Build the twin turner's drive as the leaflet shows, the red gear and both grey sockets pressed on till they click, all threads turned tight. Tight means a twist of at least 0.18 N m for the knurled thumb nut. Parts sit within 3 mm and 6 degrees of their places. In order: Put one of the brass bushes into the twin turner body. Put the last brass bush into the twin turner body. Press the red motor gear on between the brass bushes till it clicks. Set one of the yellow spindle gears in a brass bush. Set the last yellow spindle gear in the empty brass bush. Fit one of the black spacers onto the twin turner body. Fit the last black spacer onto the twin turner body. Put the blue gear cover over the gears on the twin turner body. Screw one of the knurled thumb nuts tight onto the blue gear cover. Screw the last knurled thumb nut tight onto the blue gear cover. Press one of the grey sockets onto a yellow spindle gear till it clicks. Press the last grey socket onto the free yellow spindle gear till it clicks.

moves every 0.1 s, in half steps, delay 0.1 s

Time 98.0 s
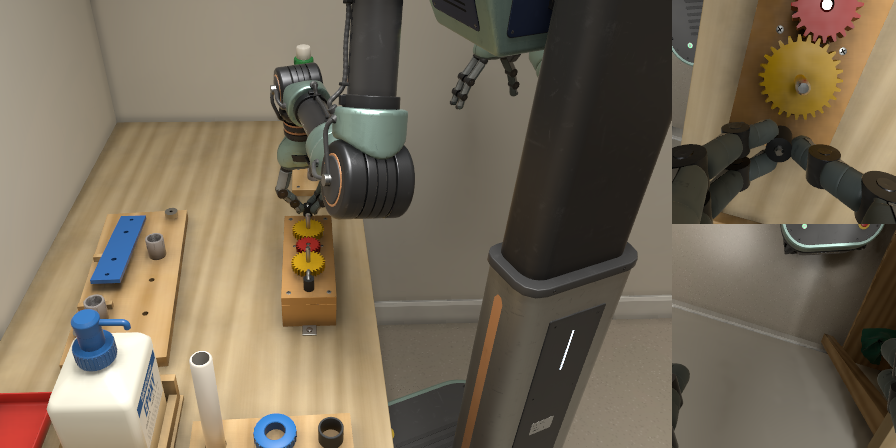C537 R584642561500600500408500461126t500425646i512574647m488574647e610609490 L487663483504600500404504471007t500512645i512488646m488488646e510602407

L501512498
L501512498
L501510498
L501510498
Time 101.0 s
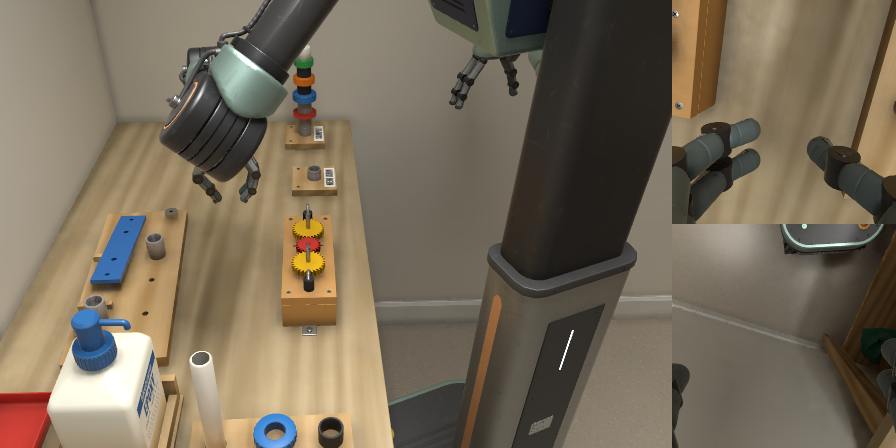C537 R583642561500600500408500461126t500425646i512574647m488574647e610609490 L450656482504600496402503480032t500525645i512476646m488476646e465584407

L392524493496510502500
L392524493496510502500
L395524493496510502500
L395524493497510503500
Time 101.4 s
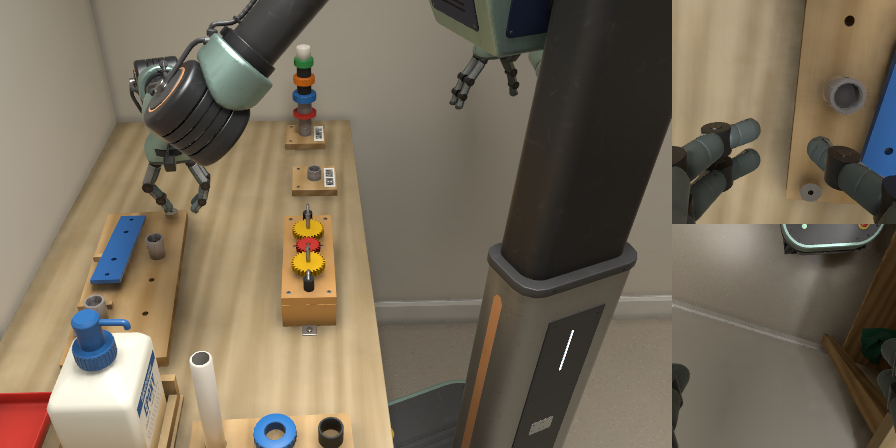C537 R583642561500600500408500461126t500425646i512574647m488574647e610609490 L424662481503600493401502487032t500525645i512476646m488476646e458583416

L396522494497508503500
L402522494497508503500
L422518495497506503500
L445512497497506503500
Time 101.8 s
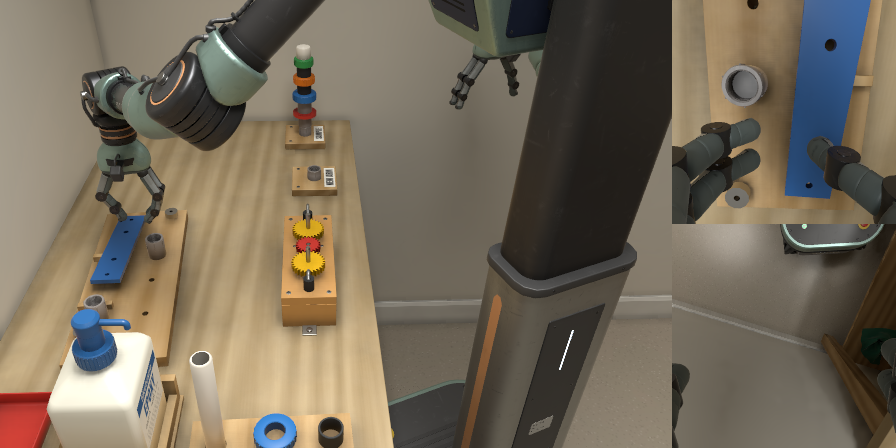C537 R583642561500600500408500461126t500425646i512574647m488574647e610609490 L406667480502600492400501492032t500525645i512476646m488476646e456585426

L473504498
hold
L503498497
hold
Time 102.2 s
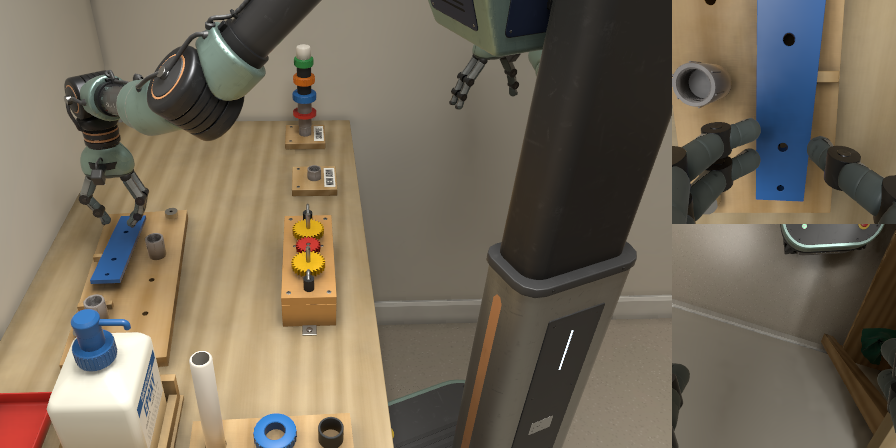C537 R583642561500600500408500461126t500425646i512574647m488574647e610609490 L400668480501600491400500494032t500525645i512476646m488476646e455585433

hold
hold
L503500500t500509500i500492500m500492500
L503504500t500513500i500487500m500487500
L504508501
